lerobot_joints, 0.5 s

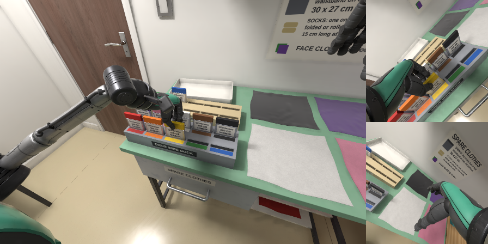R joints 105 41 -52 108 -111 110 -126, 511 -144 1130, 0 0 -100, 100 0 0, 96, tips 15 -12 123, 21 106 124, 4 106 125, -13 107 122, -28 104 102. L joints 45 61 -26 130 56 -78 33, 491 197 917, 7 -4 -100, -95 29 -8, 5, tips 17 -36 124, 24 -58 126, 4 -53 125, -12 -49 121, -28 -52 109. Torso joints 179. Base. Head 20 30. Camera 175 31 1231, 69 30 -66, 33 -94 -7
{"right_j1.pos": 104.8, "right_j2.pos": 41.3, "right_j3.pos": -51.8, "right_j4.pos": 107.6, "right_j5.pos": -110.9, "right_j6.pos": 109.7, "right_j7.pos": -126.0, "right_grip.pos": 100, "right_thumb_x.pos": 14.9, "right_thumb_y.pos": -12.0, "right_thumb_z.pos": 123.1, "right_index_x.pos": 21.1, "right_index_y.pos": 105.6, "right_index_z.pos": 124.2, "right_middle_x.pos": 3.9, "right_middle_y.pos": 106.3, "right_middle_z.pos": 125.3, "right_ring_x.pos": -12.6, "right_ring_y.pos": 106.7, "right_ring_z.pos": 121.6, "right_little_x.pos": -28.2, "right_little_y.pos": 104.3, "right_little_z.pos": 102.2, "left_j1.pos": 45.3, "left_j2.pos": 61.4, "left_j3.pos": -25.7, "left_j4.pos": 130.5, "left_j5.pos": 55.6, "left_j6.pos": -78.2, "left_j7.pos": 33.5, "left_grip.pos": 5, "left_thumb_x.pos": 16.6, "left_thumb_y.pos": -35.9, "left_thumb_z.pos": 124.3, "left_index_x.pos": 23.6, "left_index_y.pos": -57.9, "left_index_z.pos": 126.4, "left_middle_x.pos": 4.2, "left_middle_y.pos": -53.3, "left_middle_z.pos": 124.9, "left_ring_x.pos": -12.4, "left_ring_y.pos": -49.3, "left_ring_z.pos": 120.6, "left_little_x.pos": -27.7, "left_little_y.pos": -51.6, "left_little_z.pos": 109.0, "t1.pos": 179.3, "forward.pos": 0.0, "left.pos": 0.0, "turn_left.pos": 0.0, "pan.pos": 20.0, "tilt.pos": 29.9}

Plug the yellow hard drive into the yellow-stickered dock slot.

{"right_j1.pos": 104.8, "right_j2.pos": 41.3, "right_j3.pos": -51.8, "right_j4.pos": 107.6, "right_j5.pos": -110.9, "right_j6.pos": 109.7, "right_j7.pos": -126.0, "right_grip.pos": 100, "right_thumb_x.pos": 14.9, "right_thumb_y.pos": -12.0, "right_thumb_z.pos": 123.1, "right_index_x.pos": 21.1, "right_index_y.pos": 105.6, "right_index_z.pos": 124.3, "right_middle_x.pos": 3.9, "right_middle_y.pos": 106.3, "right_middle_z.pos": 125.3, "right_ring_x.pos": -12.6, "right_ring_y.pos": 106.7, "right_ring_z.pos": 121.6, "right_little_x.pos": -28.2, "right_little_y.pos": 104.3, "right_little_z.pos": 102.2, "left_j1.pos": 45.3, "left_j2.pos": 61.3, "left_j3.pos": -25.7, "left_j4.pos": 130.4, "left_j5.pos": 55.9, "left_j6.pos": -78.1, "left_j7.pos": 33.3, "left_grip.pos": 17, "left_thumb_x.pos": 17.6, "left_thumb_y.pos": -28.1, "left_thumb_z.pos": 123.5, "left_index_x.pos": 26.7, "left_index_y.pos": -64.3, "left_index_z.pos": 125.0, "left_middle_x.pos": 4.4, "left_middle_y.pos": -60.8, "left_middle_z.pos": 124.3, "left_ring_x.pos": -12.6, "left_ring_y.pos": -58.3, "left_ring_z.pos": 120.4, "left_little_x.pos": -27.6, "left_little_y.pos": -59.6, "left_little_z.pos": 109.0, "t1.pos": 179.2, "forward.pos": -0.1, "left.pos": -0.1, "turn_left.pos": 0.0, "pan.pos": 20.0, "tilt.pos": 29.9}
